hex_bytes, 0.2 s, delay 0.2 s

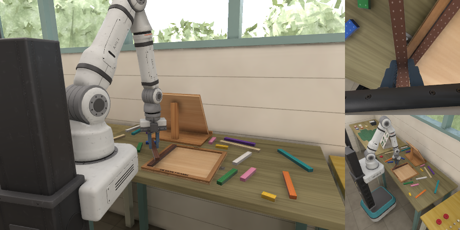R -90 371 955, -1 100 0, 98 1 20, 19. Base. Camera 440, 0 24 97, 100 2 0

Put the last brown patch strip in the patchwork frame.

69289A7397F2818637FEC800800800
